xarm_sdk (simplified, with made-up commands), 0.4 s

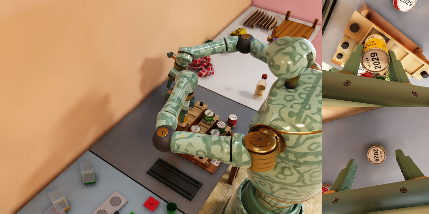R 691 -165 129, 29 0 -96, 0 -100 0, 72. L 486 63 180, 0 0 -100, 38 -92 0, 44. Base. Camera 38 891 1142, 41 -59 -70, -81 -58 2
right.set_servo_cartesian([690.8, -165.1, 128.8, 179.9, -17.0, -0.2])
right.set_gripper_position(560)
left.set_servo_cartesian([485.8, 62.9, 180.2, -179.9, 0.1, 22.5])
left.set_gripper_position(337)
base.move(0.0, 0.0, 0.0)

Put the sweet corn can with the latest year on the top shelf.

right.set_servo_cartesian([690.8, -165.2, 128.8, 179.9, -17.0, -0.2])
left.set_servo_cartesian([486.0, 62.8, 173.1, -179.9, 0.0, 22.5])
left.set_gripper_position(267)
